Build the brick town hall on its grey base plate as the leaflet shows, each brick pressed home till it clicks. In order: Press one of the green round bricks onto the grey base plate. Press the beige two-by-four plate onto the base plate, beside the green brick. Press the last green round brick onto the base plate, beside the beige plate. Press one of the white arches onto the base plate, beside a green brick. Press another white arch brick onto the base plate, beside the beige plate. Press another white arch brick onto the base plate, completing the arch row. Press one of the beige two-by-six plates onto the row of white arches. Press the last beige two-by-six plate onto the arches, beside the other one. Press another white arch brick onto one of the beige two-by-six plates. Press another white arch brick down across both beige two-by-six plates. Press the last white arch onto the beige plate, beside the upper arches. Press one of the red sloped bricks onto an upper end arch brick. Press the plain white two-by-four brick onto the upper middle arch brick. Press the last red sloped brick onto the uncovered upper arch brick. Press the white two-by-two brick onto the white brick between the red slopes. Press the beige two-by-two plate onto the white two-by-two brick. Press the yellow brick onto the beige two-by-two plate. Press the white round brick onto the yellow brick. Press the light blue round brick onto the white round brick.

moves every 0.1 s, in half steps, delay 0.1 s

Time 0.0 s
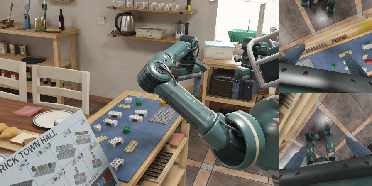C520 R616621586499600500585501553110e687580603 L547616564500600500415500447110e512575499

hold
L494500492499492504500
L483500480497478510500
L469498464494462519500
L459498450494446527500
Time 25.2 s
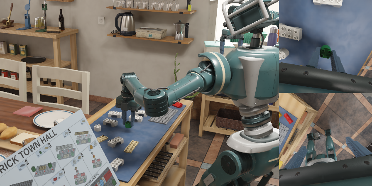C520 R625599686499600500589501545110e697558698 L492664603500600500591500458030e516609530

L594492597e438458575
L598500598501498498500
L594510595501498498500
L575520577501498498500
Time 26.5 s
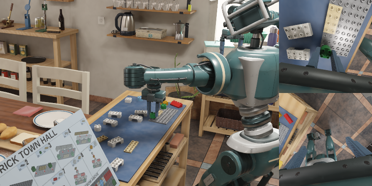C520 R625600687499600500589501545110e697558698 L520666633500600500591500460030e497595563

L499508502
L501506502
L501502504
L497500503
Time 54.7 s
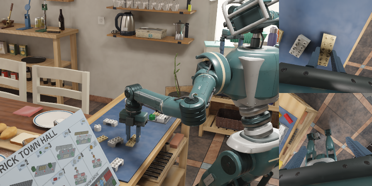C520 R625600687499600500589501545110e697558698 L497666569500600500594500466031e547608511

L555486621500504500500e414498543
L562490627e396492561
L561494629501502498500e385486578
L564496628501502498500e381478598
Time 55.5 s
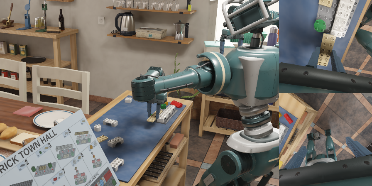C520 R625599687499600500589501545110e697558698 L521662620499600499592501462031e505601544

L569498625
L569500623501502498500
L567504618502504499500e502470666
L555508596
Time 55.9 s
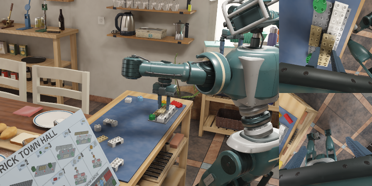C520 R625600687499600500589501545110e697558698 L536662646499600499592500460031e494591581

L539512566
L521508535
L506504514501500498500
hold
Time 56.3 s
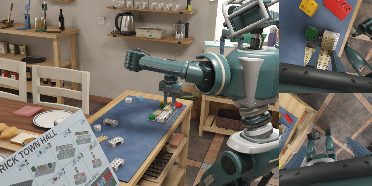C520 R625599687499600500589501545110e697558698 L543664658500600500591500459031e497589601

hold
L502504501
L505508504
L503510503
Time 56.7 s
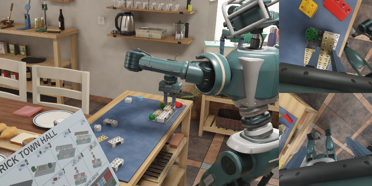C520 R625600687499600500589501545110e697558698 L543664658500600500591500459031e497589602

L502508501
L500506500
L501504502
L497502503
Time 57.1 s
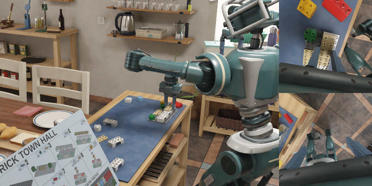C520 R625599687499600500589501545110e697558698 L544665658500600500591500459031e497590603

L496502501
L497502497
L500502494
L504502495
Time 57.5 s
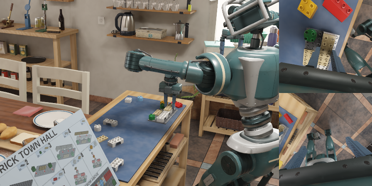C520 R625600687499600500589501545110e697558698 L543665658500600500591500459031e497590602

L505502497
L504504501
L501504502
L499508502
L498514499
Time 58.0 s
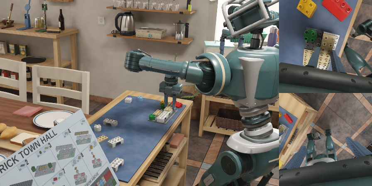C520 R625599686499600500589501545110e697558698 L544665658500600500591500459031e497590602

L498520499
L497526497
L497532497
L495536494
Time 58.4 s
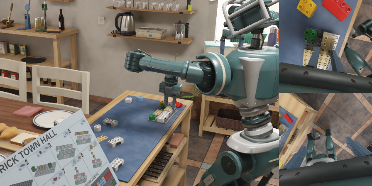C520 R625599686499600500589501545110e697558698 L544666658500600501591500459031e497590602

L495536494
L495536494
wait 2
L498516499
L499500502496500501510
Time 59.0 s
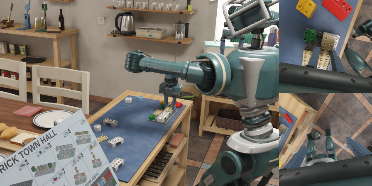C520 R625600686499600500589501545110e697558698 L544667658500600502591501459031e497591602

L499498502498500499507
L501496502
hold
L500496500
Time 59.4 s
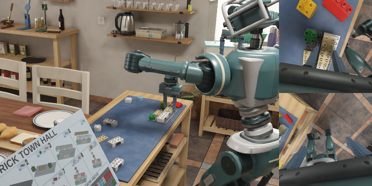C520 R625599687499600500589501545110e697558698 L543666658500600501591500459038e497591602

L500484500e502484501
L495470496500500500505
L471468472499504502500
L441476445500506500505
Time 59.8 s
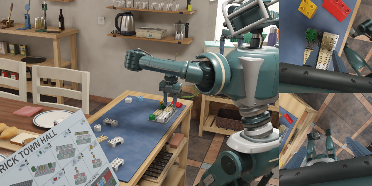C520 R625599687499600500589501545110e697558698 L543663658500600501591500459043e497588602

L417486421500508500500
L404492408500510500500
L399496405500510500500
L399498405500510500500
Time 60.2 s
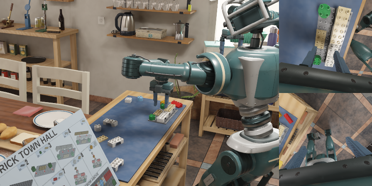C520 R624599687499600500589501545110e697558698 L528659643500600501589500454048e495591576

L397500404499510502500
L397502404498510501500
L397502404498510501500e555540402
L397502404499510502500
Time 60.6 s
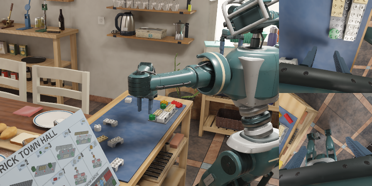C520 R625599687499600500589501545110e697558698 L507659623501600501585500448048e503599548

L397502404499510502500
L396502402498510501500
L395502404498510501500e534516462
L395504404499510502500e527514473
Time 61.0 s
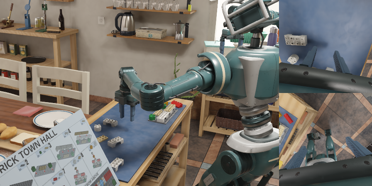C520 R625600687499600500589501545110e697558698 L486659603501600501581500442048e514606533

L395506404499510502500e518508482
L401508407498510501500e506500493
L419512428498508501500e500498500
L444514452e497498503
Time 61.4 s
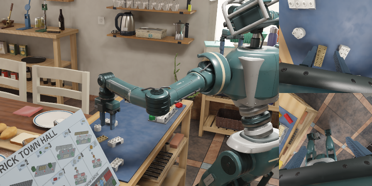C520 R625599687499600500589501545110e697558698 L465661583501600501577500436048e518608529

L470510476499502504500
L488504492
hold
hold
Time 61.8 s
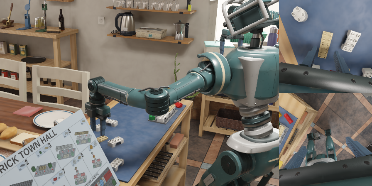C520 R625599687499600500589501545110e697558698 L458663576500600500576500435048e517608529

L499516502500500500500
L498534501
L498544501
L499542502500500500497
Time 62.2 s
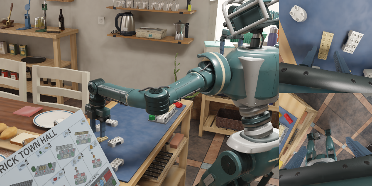C520 R625600687499600500589501545110e697558698 L458666576500600500576500435048e517607529

L500530500
L500516500500500500460
L499506502500500500460
L499502502500500500464
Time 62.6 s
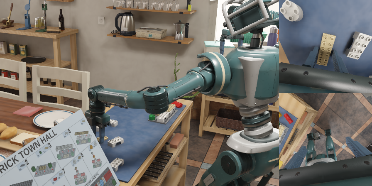C520 R625600687499600500589501545110e697558698 L458673576500600500576500435036e516607530

L500500500
L500496500
L500478500
L505462504e506506495
